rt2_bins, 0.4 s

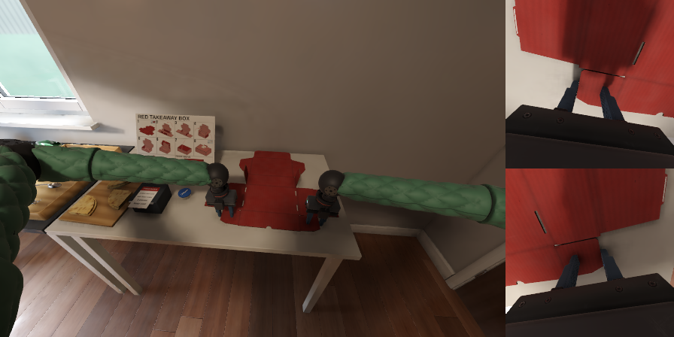R 619 -198 14, 0 7 -100, -2 -100 -7, 41. L 626 162 14, 0 -7 -100, -2 -100 7, 41. Base. Head 5 38. Camera 148 8 641, 78 7 -62, 9 -100 0

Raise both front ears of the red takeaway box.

0 128 130 134 128 128 128 161 128 126 133 128 128 128 162 128 128 128 128 128
